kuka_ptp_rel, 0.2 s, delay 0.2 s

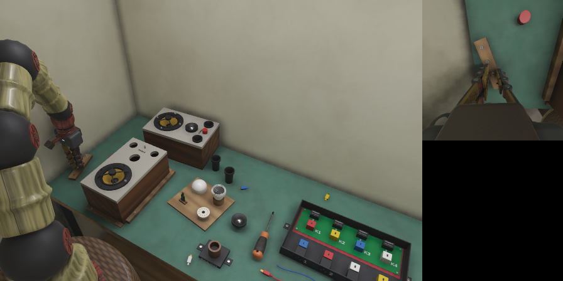R joints -54 28 39 76 4 34 44, 390 514 37, -1 6 -100, 11 -99 -6, 17. Torso joints 269. Base. Camera -30 -477 954, 61 45 -65, 59 -81 0

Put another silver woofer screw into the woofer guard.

GRIP(0.3)
